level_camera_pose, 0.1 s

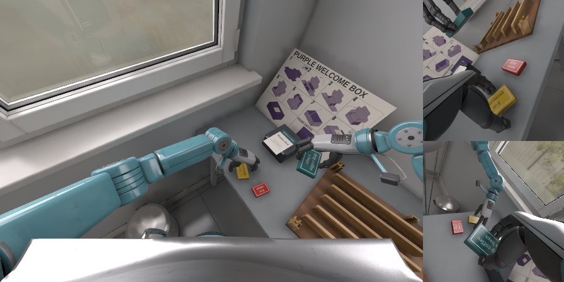R 305 471 246, -6 100 3, -86 -6 50, 49, tips 15 10 124, 21 75 125, 4 75 125. L 123 631 288, 0 100 0, -100 0 -9, 72, tips 15 -4 124, 21 -90 125, 4 -90 125. Base. Head 0 56. Camera 1426, 0 83 56, 100 0 0
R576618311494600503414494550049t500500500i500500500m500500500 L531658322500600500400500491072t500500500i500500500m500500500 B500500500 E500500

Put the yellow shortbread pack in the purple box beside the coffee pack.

R576618311494600503414494550034t501518498i500490498m500493498 L531658322500600500400500491065t500494500i500506500m500505500
